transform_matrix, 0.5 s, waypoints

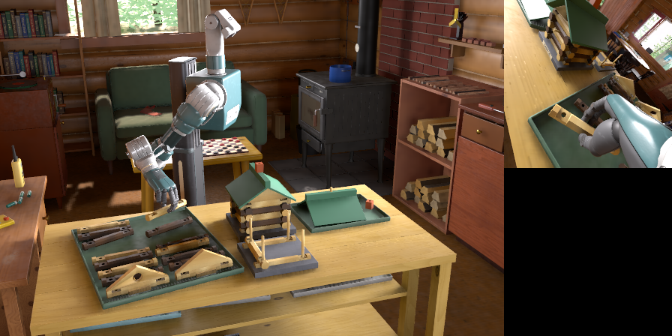R 57 -497 55, 1 1 -100, 93 -37 1, 17, tips 15 31 124, 24 62 125, 6 63 125, -9 41 58, -21 40 53. Base. Camera 910 -2020 810, -32 89 -34, 94 33 -2
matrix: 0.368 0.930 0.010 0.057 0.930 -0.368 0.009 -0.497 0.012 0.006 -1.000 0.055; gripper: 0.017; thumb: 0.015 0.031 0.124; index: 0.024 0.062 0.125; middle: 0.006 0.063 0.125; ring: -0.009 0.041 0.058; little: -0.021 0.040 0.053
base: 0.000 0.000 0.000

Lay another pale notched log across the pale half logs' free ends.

matrix: 0.367 0.930 0.010 0.057 0.930 -0.368 0.009 -0.497 0.012 0.006 -1.000 0.084; gripper: 0.002; thumb: 0.017 0.046 0.119; index: 0.023 0.054 0.123; middle: 0.006 0.056 0.122; ring: -0.010 0.042 0.057; little: -0.021 0.041 0.051
